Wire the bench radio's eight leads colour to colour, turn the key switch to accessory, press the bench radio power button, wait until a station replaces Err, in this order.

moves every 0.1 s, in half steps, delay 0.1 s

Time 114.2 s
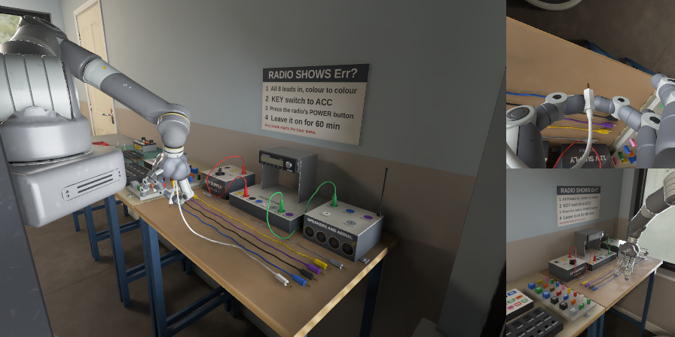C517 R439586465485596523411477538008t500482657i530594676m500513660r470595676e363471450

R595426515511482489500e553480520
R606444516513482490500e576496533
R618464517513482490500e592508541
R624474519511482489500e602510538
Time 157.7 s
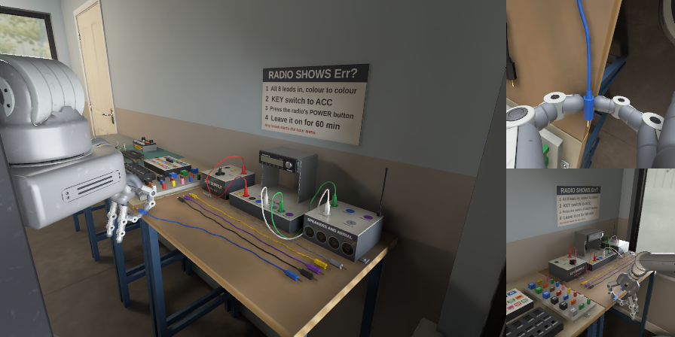C517 R401615483526591533444542429010t500480657i530620661m500513661r470622659e316518395

R501494498500502500500t500506498i500493505m500490494r500492506
R502484497499506502500t500506498i500495504r500492506
R504480488492518507500i500496503r500492506
R509480479484534511500i500494504m500490495r500492505e508438546
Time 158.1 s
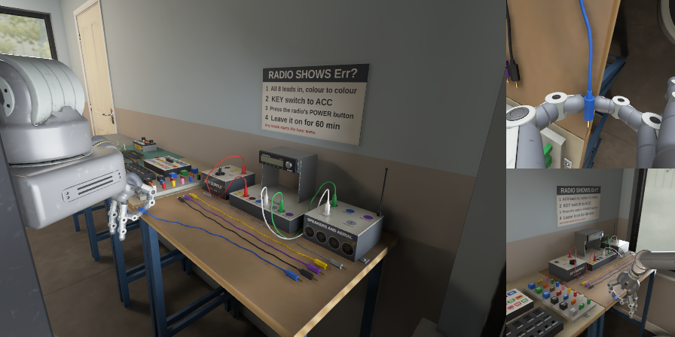C517 R402612481527592529438540432008t500481657i530611668m500512660r470612667e316512398

R513484473479550514500i500497502r500492505e519428567
R517486465475560516500r500492505
R519486462474564518500i500499501r500492505e543430588
R520488460473566519500e554440594
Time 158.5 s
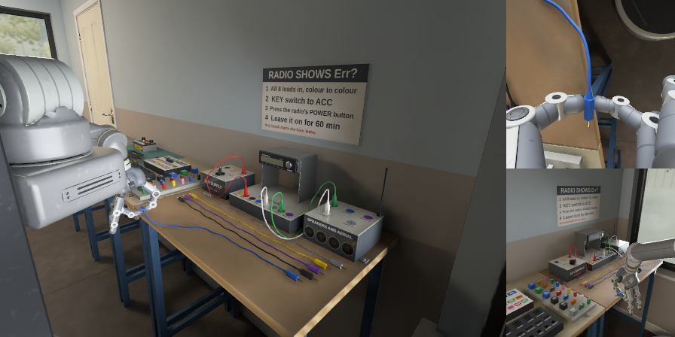C517 R405609473522598503411521460008t500481657i530608671m500512660r470603673e322497414

R523492457473566519500e564452597
R524500453473564519500i500501499e571462595
R523510444473564519500e581472592
R525518438473564519500e586484591
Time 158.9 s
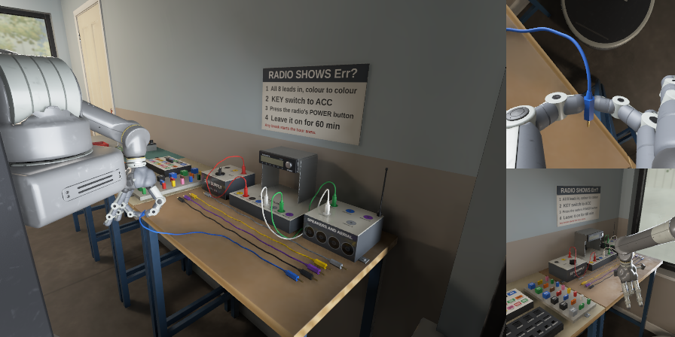C517 R409609462502597477400503506008t500481657i530607671m500512660r470599675e337487434

R525524438473562519500i500497502e593498589
R523526447475560519500e604504585
R520526467481550515500e592512568
R514522488484536511500
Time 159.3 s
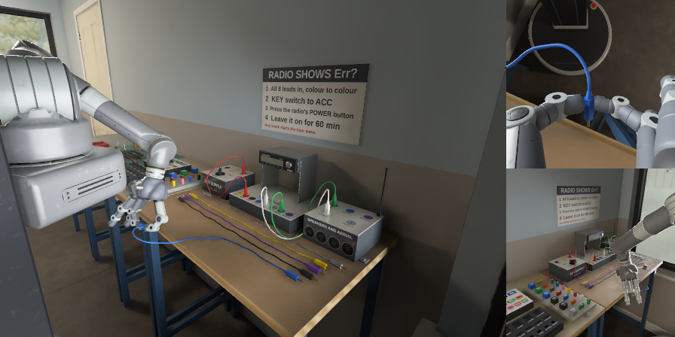C517 R413614450476590465413496549008t500481657i530605672m500512660r470599675e358488452

R507512498491518506500i500501499
hold
Ri500500499
Ri500497501
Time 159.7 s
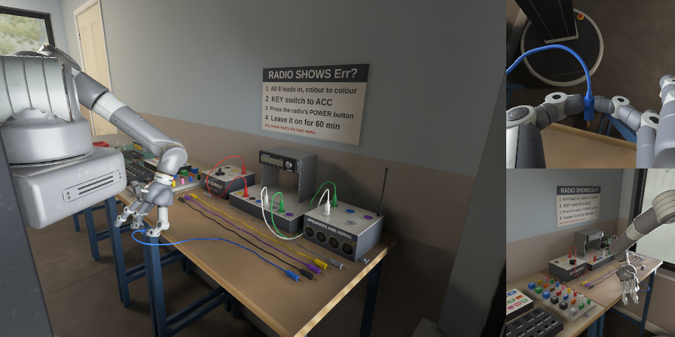C517 R414616450471588463417496556008t500481657i530605672m500512660r470599675e363489455

R502502501i500496502
R504502508502500501500i500494503
R506500515506500499500
R509490514512502497500
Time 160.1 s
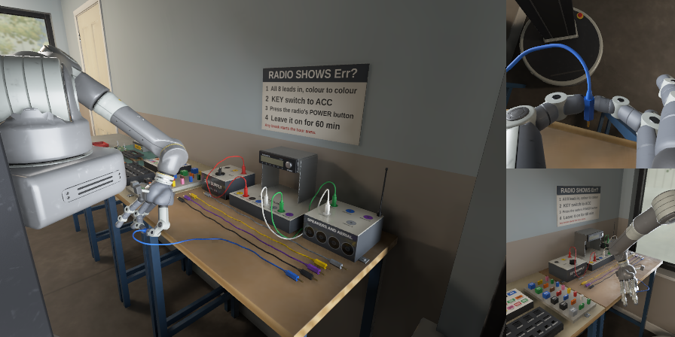C517 R415616452471589465417495555008t500481657i530599675m500512660r470599675e363489455

R509482512519504495500i500496501
R509478512522504494500
R510480513524502495500
R511484516524502495500e487478487
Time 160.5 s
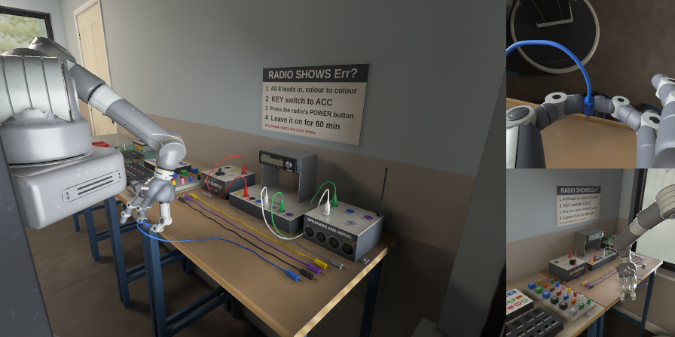C517 R417612455473594480418489556008t500481657i530595676m500512660r470599675e361483453

R512486514524504495500e490484490
R515488514524502495500
R515490514524502495500
R513494515524502495500
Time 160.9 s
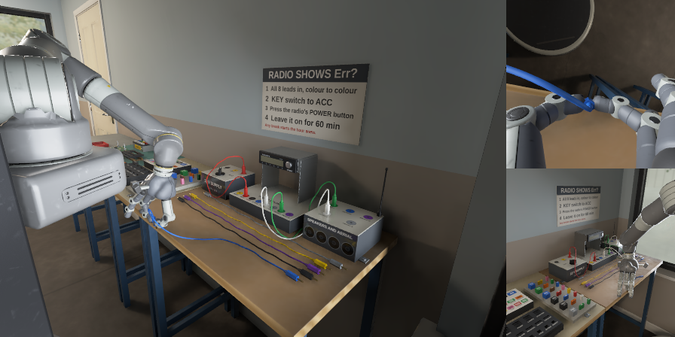C517 R419610458476597496418482555008t500481657i530595676m500512660r470599675e360480451

R512498514524500495500
R510500513524500495500
R509502512521500496500e502504501
R507498508512500497500e500504500
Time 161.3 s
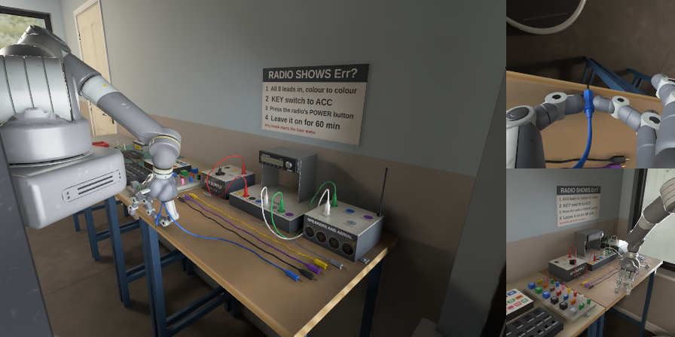C517 R422609462480597515418475551008t500481657i530595676m500512660r470599675e360479451

R503492502e500498497
R503480502e498486493
R510464500501498498500e497476490
R530440503505494496500e504468491
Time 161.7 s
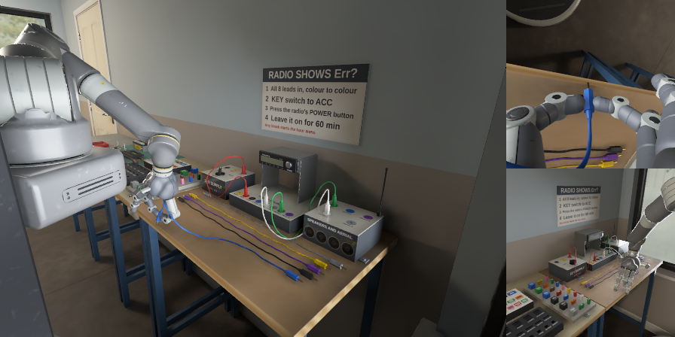C517 R423606463480597517418474551008t500481657i530595676m500512660r470599675e360477450

R550422510508490493500e509462492
R566412515510488490500e513460493
R575408520511486489500e522462497
R583414520510486490500e531470506
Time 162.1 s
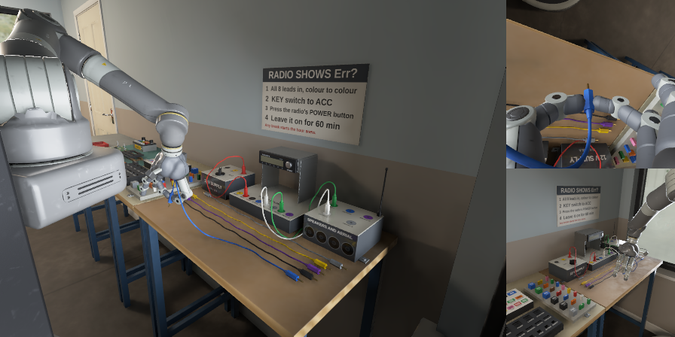C517 R437586466486596523412477541008t500481657i530595676m500512660r470599675e363467448

R590424521510486490500
R600444524511486489500
R611462527513486487500e572506535
R618472527513486487500e581516539
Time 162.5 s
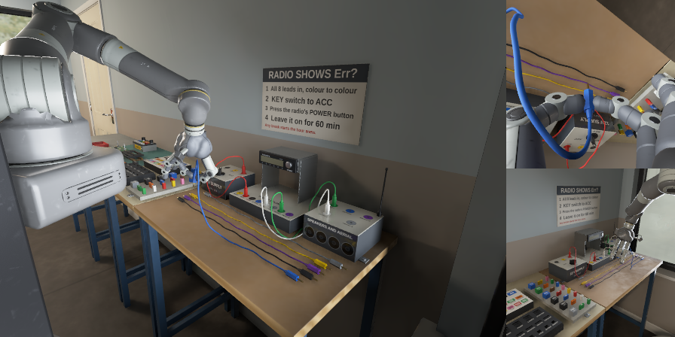C517 R456573471490595529407481530008t500481657i530595676m500512660r470599675e372464451

R618476527513484487500e587514534
R618478527513484487500e592512528
R618480527513486487500e593514523
R614494529511490489500e594520519
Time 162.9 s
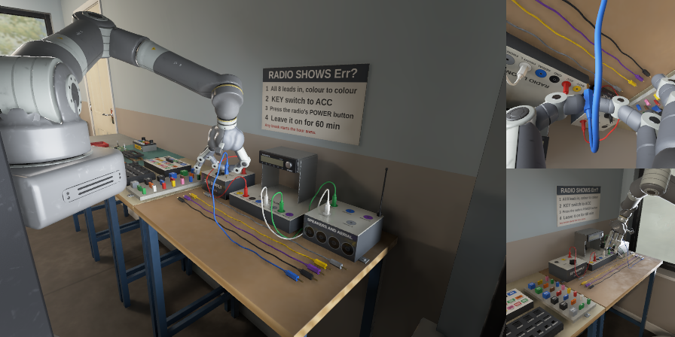C517 R482568477494593537402487517008t500481657i530595676m500512660r470599675e392467459

R608512530509492492500e595532517
R589540525
R566566523502500497500
R535578517
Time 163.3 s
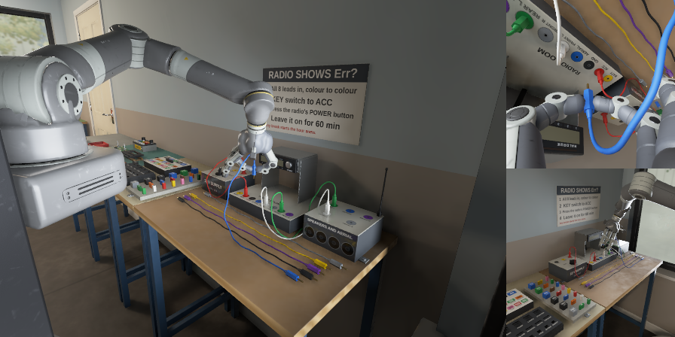C517 R504573483496591541401491511008t500481657i530595676m500512660r470599675e413473463

R511578509
R500564503e508544509
R499546502e502536507
R499524502
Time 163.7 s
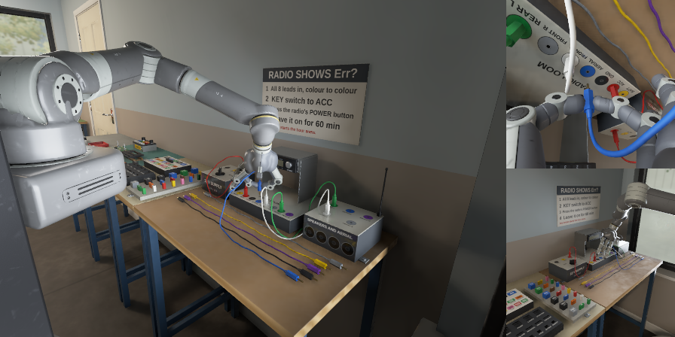C517 R508590485497591541401492511008t500481657i530595676m500512660r470599675e420486465

hold
hold
hold
R500500500
hold
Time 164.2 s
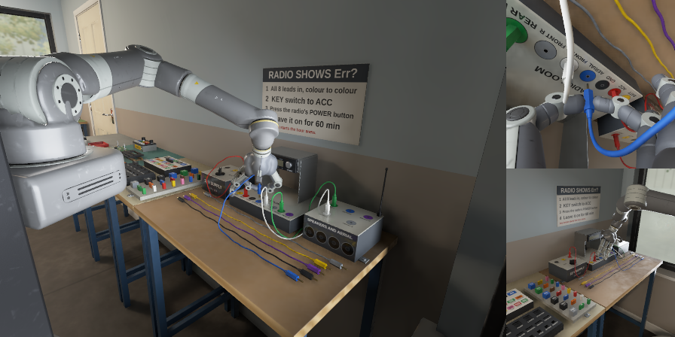C517 R508590485497591541401492511008t500481657i530595676m500512660r470599675e420486466

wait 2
R498506496497500500500
R496510495494500501500
R498512496
R500510497
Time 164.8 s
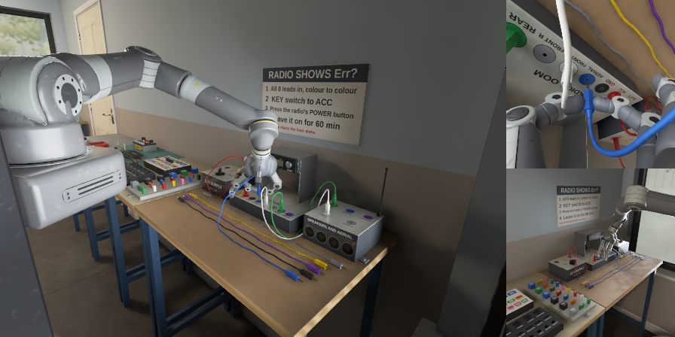C517 R507592484497592539401492512008t500481657i530595676m500512660r470599675e420488466

R501510498
R500508500
R499508502
R499508502
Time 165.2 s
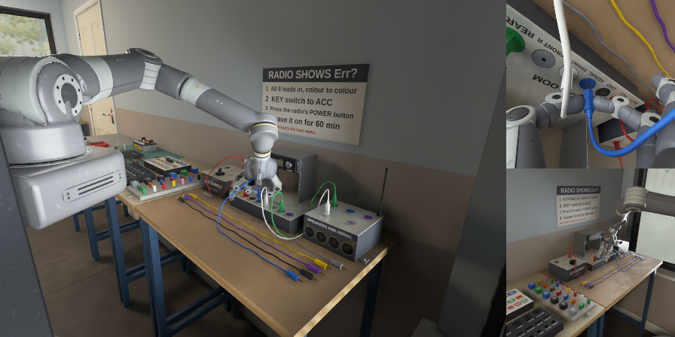C517 R507594484497592539401492512008t500481657i530595676m500512660r470599675e420489466

R500506500
hold
hold
R500508500t500511495i500504499m500482490r500502498
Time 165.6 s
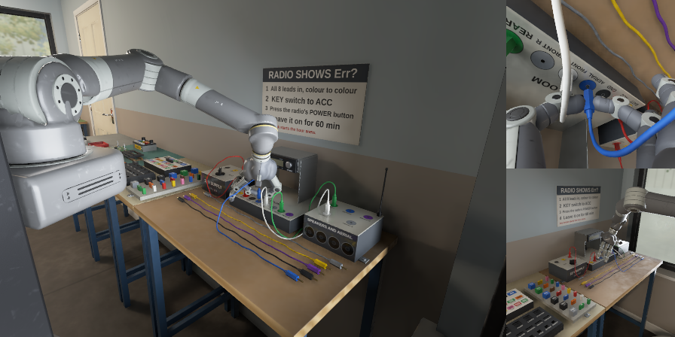C517 R507595484497592539401492512007t500481657i530595676m500512660r470599675e420489466

R500516500t500517491i500505498m500473482
R498520499t500519489i500502499m500470478r500500499
R497522500t500519489i500498501r500496501
R497522500r500495502
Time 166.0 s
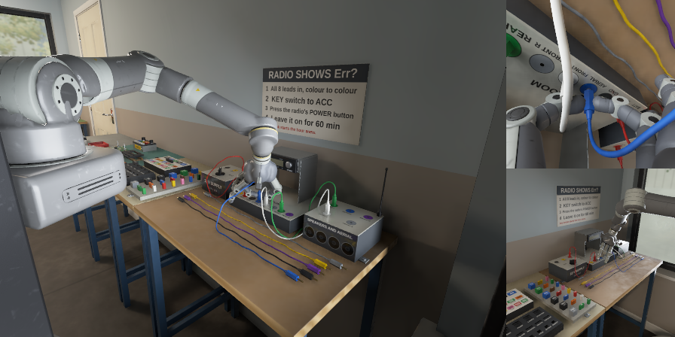C517 R508597484498592539401492512006t500482656i530598675m500512659r470599674e421490466

R497526500i500497501
R497532500i500498501
R497530498
R497528498
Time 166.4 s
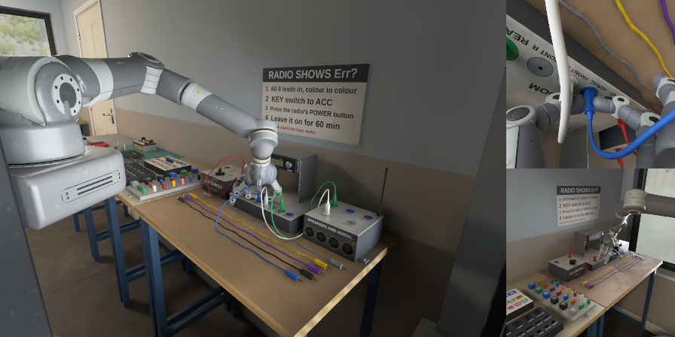C517 R508599485498592540401493512007t500482656i530595676m500512659r470595675e421492466

hold
hold
R496520499t500515494i500503499m500473485r500502499
R496512499t500501505i500514493m500492500r500514493
R497504498t500482513i500524486m500519512r500519490
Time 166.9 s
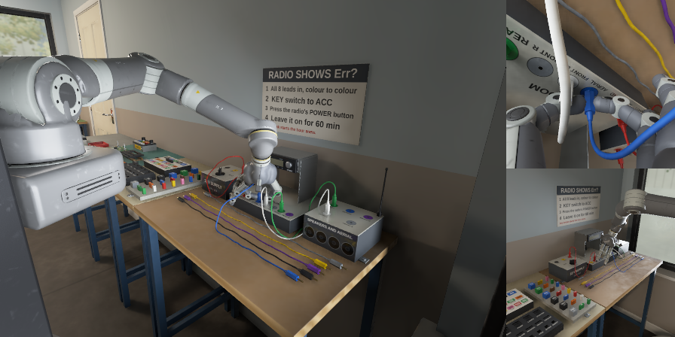C517 R508599485498592539401493512007t500482656i530597675m500512659r470596675e421492466

R497494498t500475513i500522485m500528511r500522486
R497480498t500473509i500516487m500533511r500517488
R496464495t500476505i500508493m500518504r500511491
R494442488t500488501m500507501r500506495e485466496
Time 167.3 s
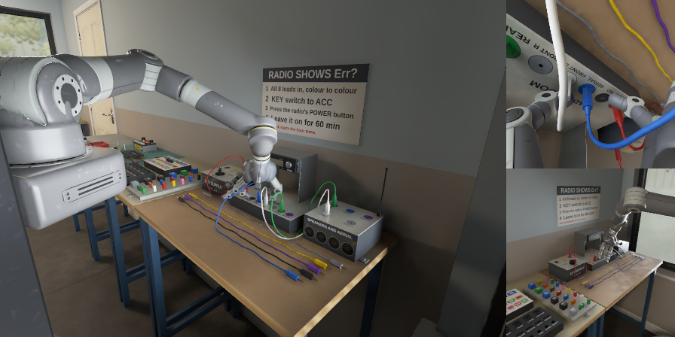C517 R507594484497592539401492512062t500457669i530619662m500543672r470622659e420487466

R489424479t500498500
R483410469499498502500t500502501i500504496m500499500
R483406459497496500500t500504499
R495422438496490499500i500503497e490454487
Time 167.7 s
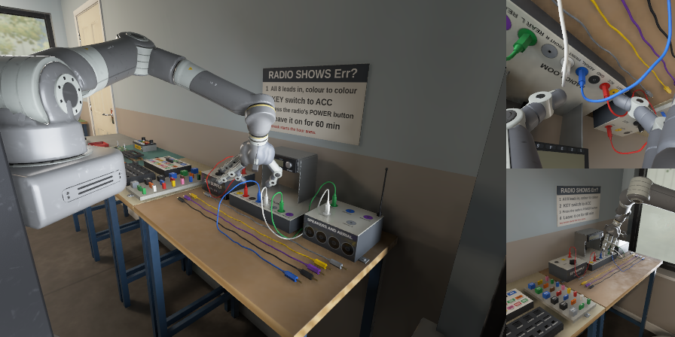C517 R504578478497592539401492511066t500453670i530622659m500543672r470625657e416478464

R503446417492482497500t500502499i500504496
R515474398489474494500
R523496384485468493500i500503497
R524514380483464492500e552538505
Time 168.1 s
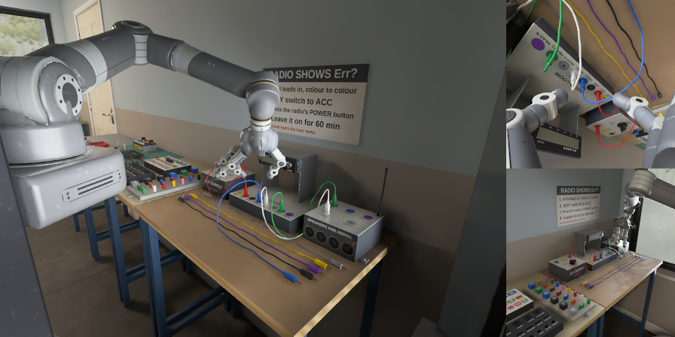C517 R505568458495595532400496496063t500456669i530622660m500542672r470625657e417471462

R523524381483464492500e550552508
R518534381483462492500e546564510
R517540382484462491500i500503497
R516544384483462489500
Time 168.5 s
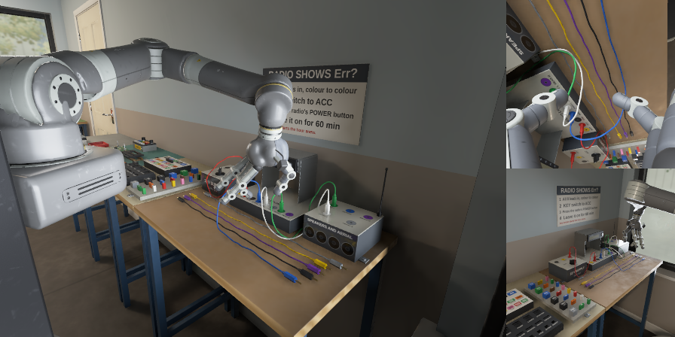C517 R510575428494598518407501464063t500456669i530621661m500542672r470625657e431485463

R516544384482462491500e543582500
R518546388483464492500i500503497e542588497
R521550393484468491500
R535560406488474493500i500503497
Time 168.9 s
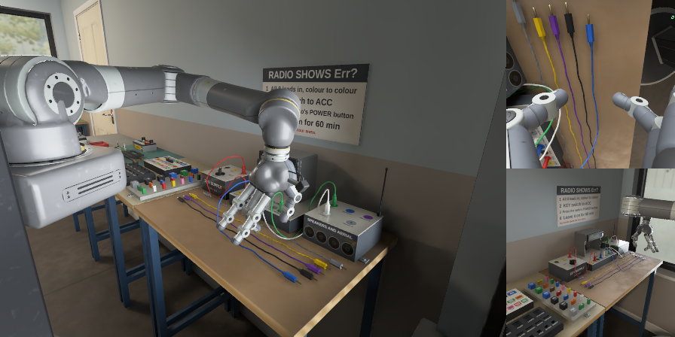C517 R514583406496600506419501441063t500456669i530619662m500542672r470625657e438499463

R546570424491482496500i500503497
R549570442495490496500i500506495e552570472
R542560459498494496500e539556475
R523534480i500508493
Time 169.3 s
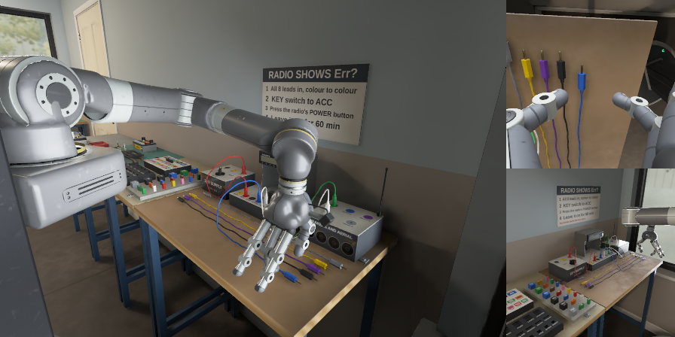C517 R524600389499600501428500431063t500456669i530622660m500542672r470625657e454517456

Ri500503497
R502500501
hold
hold
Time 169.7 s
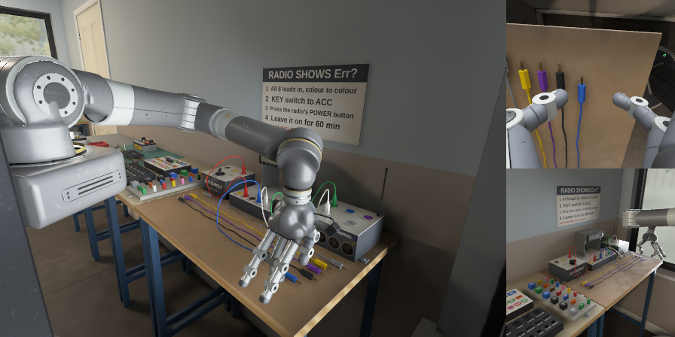C517 R525601388500600501428500431063t500456669i530624657m500542672r470625657e454518455

hold
R482514507
R467526513
R470532513
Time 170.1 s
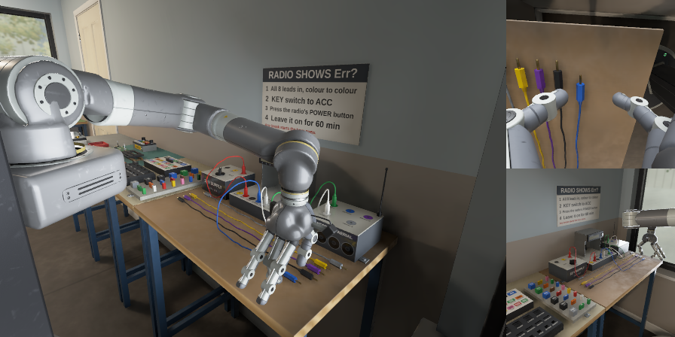C517 R522604390500600501428500431063t500456669i530624657m500542672r470625657e451519457

R482530507
R493526502
R496518499499502502500
R490510493499504502500
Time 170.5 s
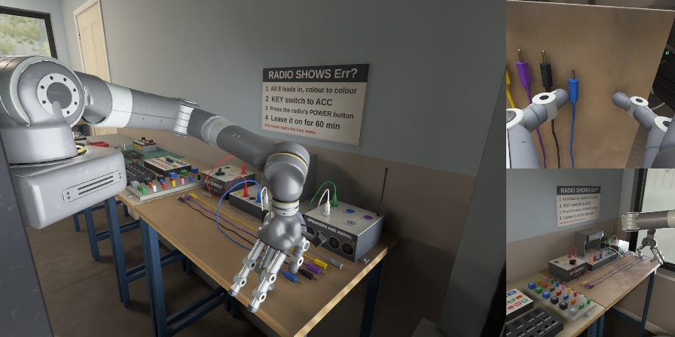C517 R520609391500600500427500431063t500456669i530624657m500542672r470625657e449522457

R483502487498508499500
R479502484500510500500m500501500
R483500487500508500500m500502500
R494498495500506500500
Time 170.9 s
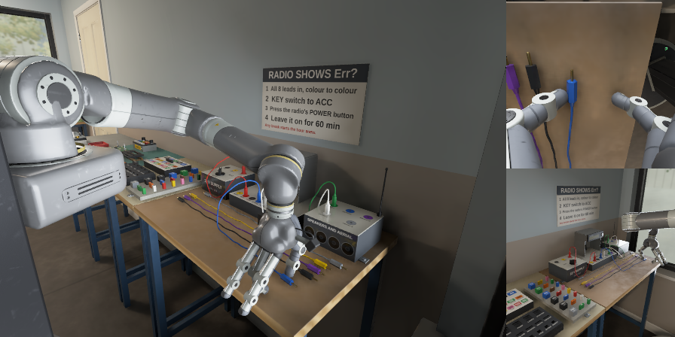C517 R516610388500600500423500436063t500455669i530624657m500541672r470625657e448522457

R504498505m500502500
R505498504
R502498501
Rm500499500
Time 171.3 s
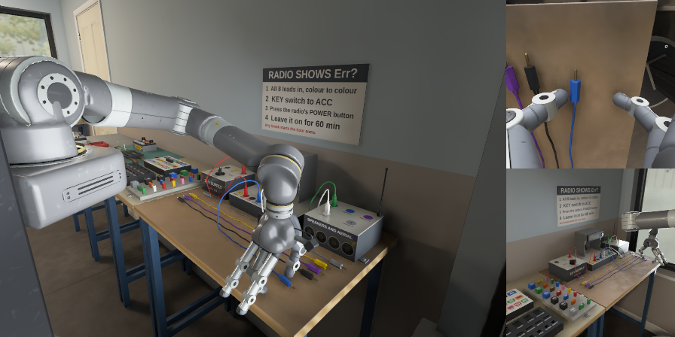C517 R516609388500600500422500437064t500456669i530624657m500543672r470625657e448521458

hold
Rt500502498m500495494
R503500502500502500500t500506492m500495493
R505500504500504500500t500505492m500496492
R505500504500504500500m500496493
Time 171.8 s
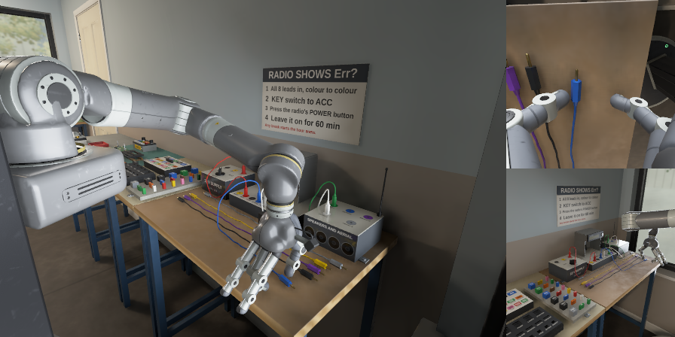C517 R517609389500600500422500438053t500460664i530624657m500537665r470625657e448521458

R505502504500504500500t500501497m500496495
R505504504500504500500t500501498m500495497
R503506502500504500500t500501497m500496499
R503508502t500502498m500495500
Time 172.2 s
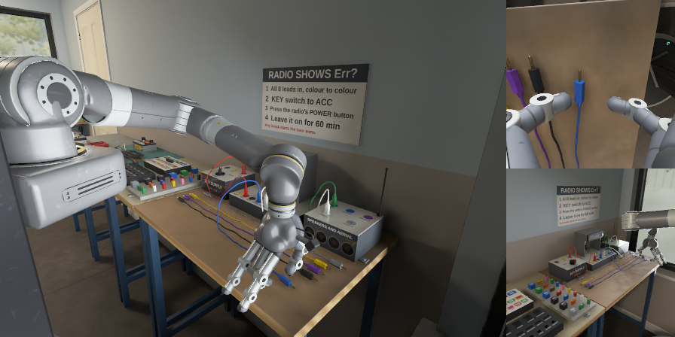C517 R518610390500600500420500440046t500463659i530624657m500532660r470625657e449520457

R505510504t500503499m500495500
R505510504t500504500m500495500
R505508504m500495500
R505506504m500495500
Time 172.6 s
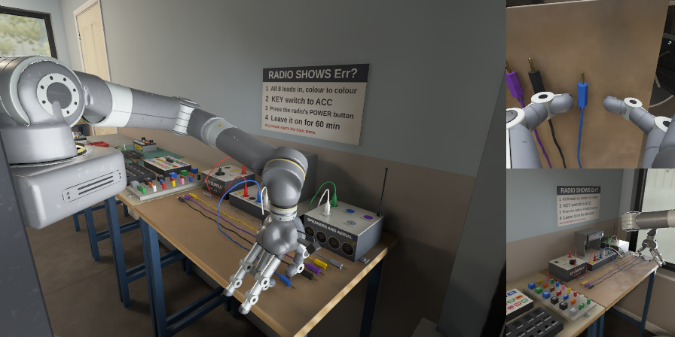C517 R519612390500600500420500441037t500466657i530624657m500526660r470625657e449521457

R505506504t500506500m500495500
R505504504m500495500
R506504502t500505500m500495500
Rt500504500m500495500
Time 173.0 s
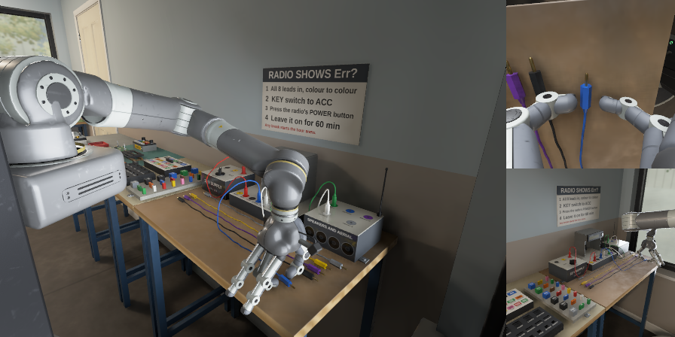C517 R520613391500600500420500441026t500471658i530624657m500520660r470625657e450522457

R503502502t500504500m500495500
R505502504t500504500m500495500
R505502504t500504500m500495500
R503502502t500504500m500495500
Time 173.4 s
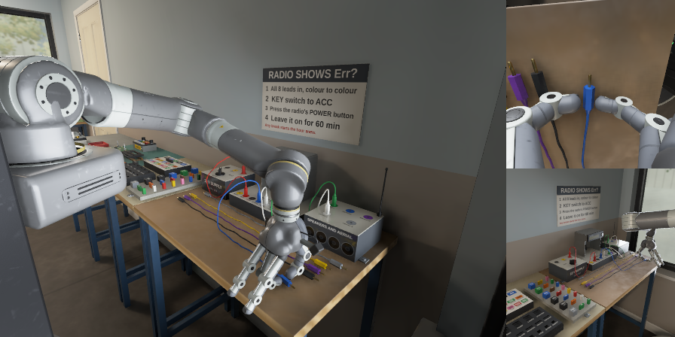C517 R521613391500600500420500441017t500475657i530624657m500515660r470625657e450522457

R503502502t500504500m500496500
Rt500505500m500496500
Rt500501500m500500501
Ri500499501m500498499r500499501
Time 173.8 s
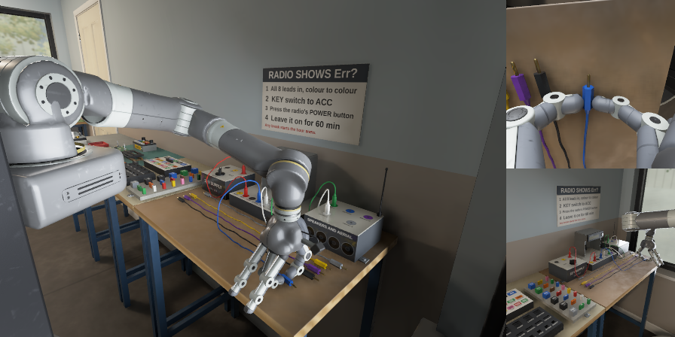C517 R521613392500600500420500441010t500479658i530624657m500512660r470625657e450522457

Rt500502498i500494505m500495497r500496503
Rt500502499i500493506r500494505
R498498499t500503499i500492506m500495498r500494505
R494494495i500492506r500492506
R483490487500502500500i500492506r500492506
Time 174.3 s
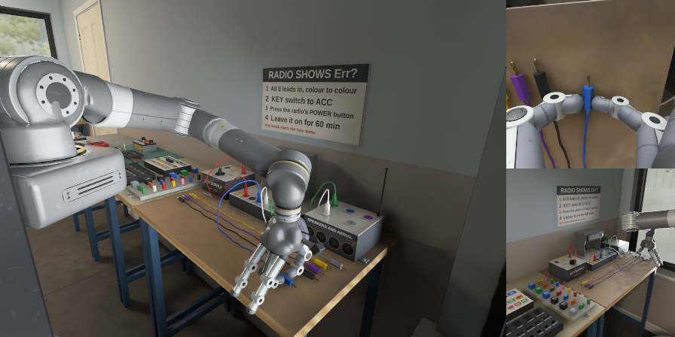C517 R521613392500600500420500441009t500479657i530618662m500511659r470620661e450522457

R468486476500504500500t500503499i500493505
R446486466500508500500t500504499i500494504m500496499r500494504e484498508
R426490461500510500500i500495503m500495498r500494504e477500510
R416494466500510500500t500505498i500494503m500494497r500493504e474496511
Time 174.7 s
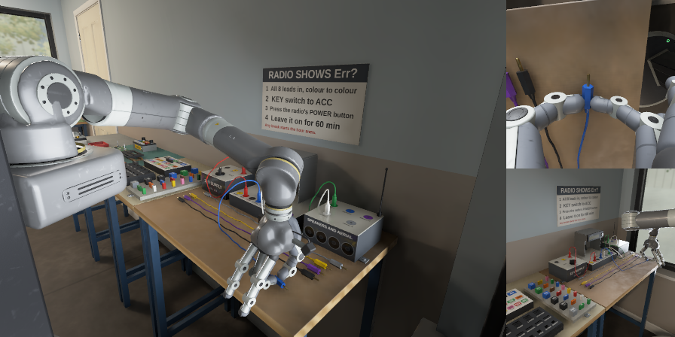C517 R514610387500600500417500443006t500480657i530609669m500510659r470612667e448521458

R419496471499510502500t500505498i500493504m500492496r500493504e474496511
R453500472499506502500i500492504r500493504e494504501
R494506475i500492504r500492504
R519508475i500494503r500493503
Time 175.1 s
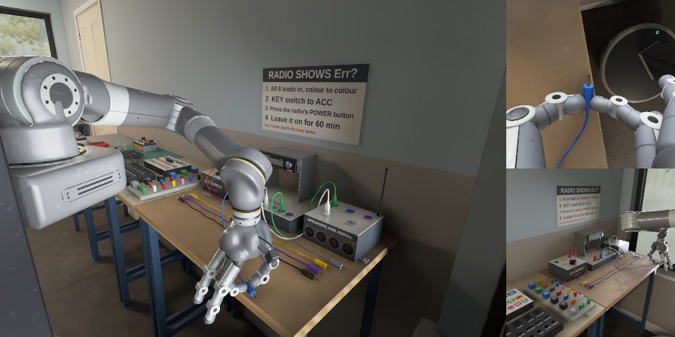C517 R498609380501600500414501449005t500481657i530602673m500510660r470603672e443520460

R526510479i500496502r500495502
R518512486r500496502
R508514493
R504510498
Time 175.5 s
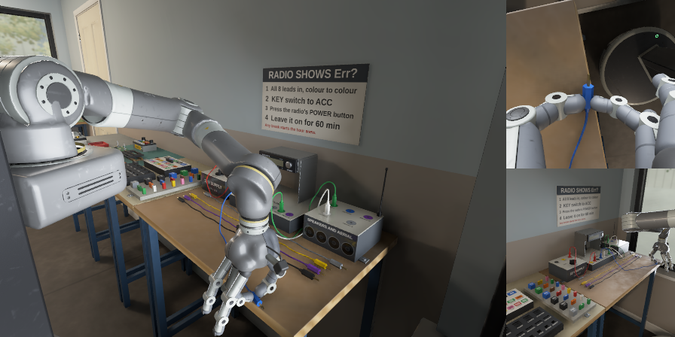C517 R502612375500600500414500449005t500481657i530596676m500510660r470596675e450522457

hold
hold
R500504500t500502499m500496498
R498504499t500500501m500499500
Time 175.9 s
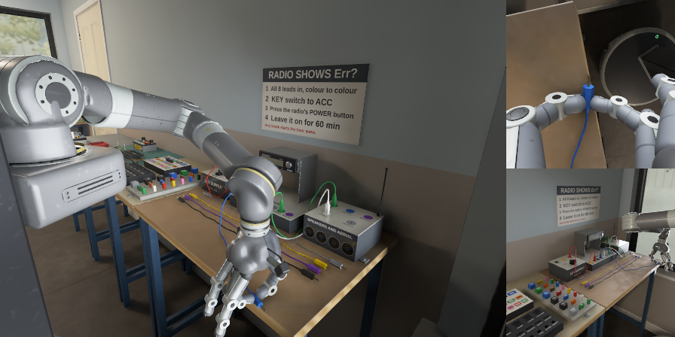C517 R503612375500600500414500449005t500481657i530595676m500510659r470594676e450523456

R500504497501500498500t500498500m500501500
R500506497504500495500t500497500m500503500
R497508498509500484500t500496500m500505501
R496510499514502475500
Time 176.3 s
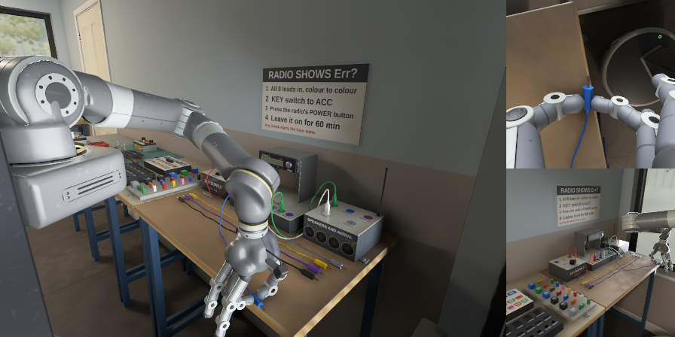C517 R503613375503600502414504449009t500479657i530595676m500511659r470594676e451523456

R497510500519502469500t500497500e514494495
R497510500521500466500m500501500
R499508502520500467500t500497501
R499506502516500472500
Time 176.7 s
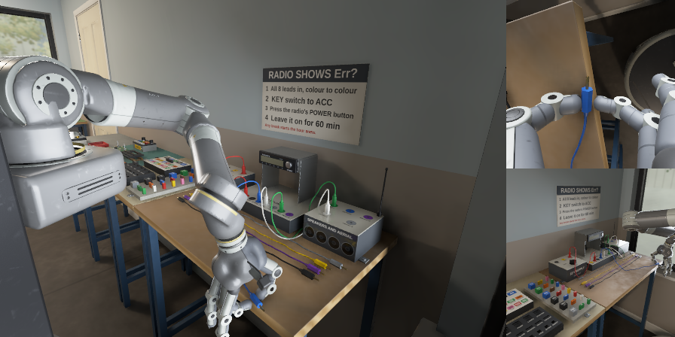C517 R503615375529594517419534453015t500476656i530595676m500514660r470594676e456520454

R499504502511500483500
hold
Rt500500501
hold
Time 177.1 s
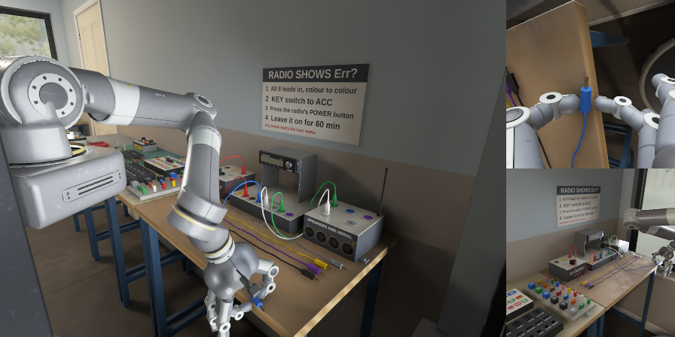C517 R503615376537591522422542454017t500475657i530595676m500515660r470594676e459519452

hold
Rt500501501e514478495
Re531450489
Re538440484
Re537444478
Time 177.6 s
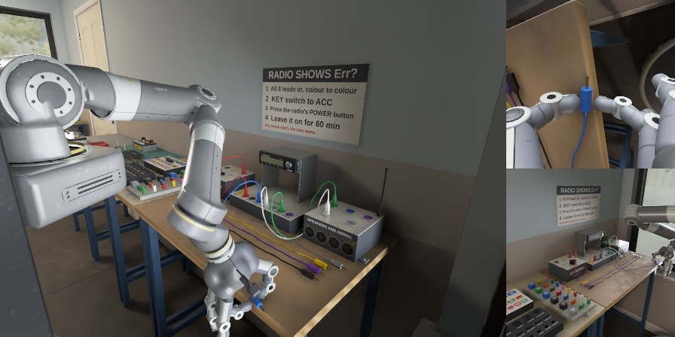C517 R503615376537590522422543454017t500475657i530595676m500515660r470594676e463514450

Re538442476
Rt500501500e535444474
R500502500499500502500e533444470
Rt500502500e535440464
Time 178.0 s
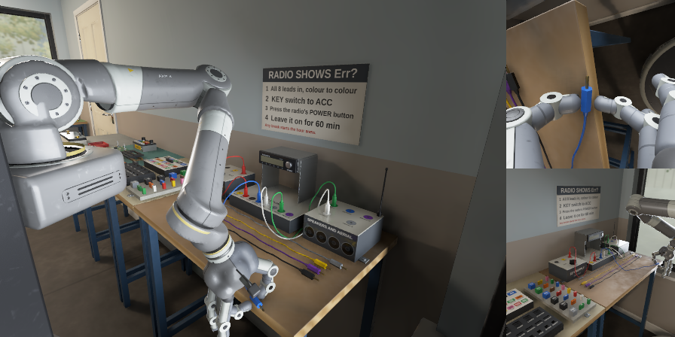C517 R503615376537590522422543454017t500475657i530595676m500515660r470594676e473498443

Re534442463
Re532448459
Re530448457
Rm500499499e528452453
